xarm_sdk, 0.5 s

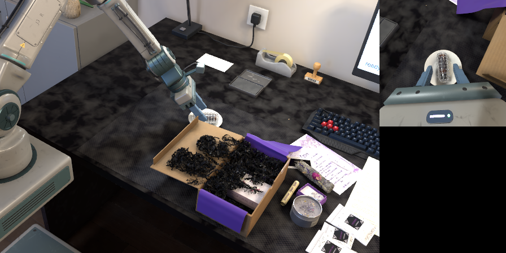R 588 -274 803, 32 -52 -79, -85 -53 0, 52. Camera -385 -769 1645, 67 37 -64, 53 -84 7
arm.set_servo_cartesian([587.7, -274.1, 802.8, 179.8, -37.8, -57.8])
arm.set_gripper_position(403)

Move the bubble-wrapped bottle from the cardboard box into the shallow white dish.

arm.set_servo_cartesian([573.3, -251.6, 879.0, 179.8, -37.7, -57.7])
arm.set_gripper_position(770)
